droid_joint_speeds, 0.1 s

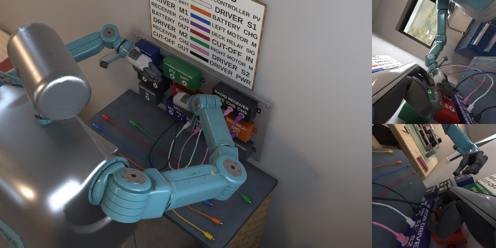R joints 62 21 -71 78 78 -41 -48, 541 13 172, 35 15 -92, 6 98 18, 0, tips 18 36 106, 19 53 108, 7 45 65. L joints 51 37 -43 81 117 -65 -85, 511 116 272, 24 -54 -81, 16 84 -51, 10, tips 18 -29 106, 18 -65 108, 6 -43 74. Torso joints 452. Base. Camera -295 -671 1308, 52 42 -74, 64 -77 0

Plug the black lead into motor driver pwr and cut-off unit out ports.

[0.01, -0.04, 0.04, -0.15, 0.12, -0.02, -0.17, 1.00, 0.000, 0.000, 0.000, 0.000, 0.000, 0.000, 0.000, 0.000, 0.000, 0.02, -0.02, -0.01, -0.04, 0.00, -0.01, -0.01, 0.89, 0.000, 0.000, 0.000, 0.000, 0.000, 0.000, 0.000, 0.000, 0.000, 0.000, 0.000, 0.000, 0.00]
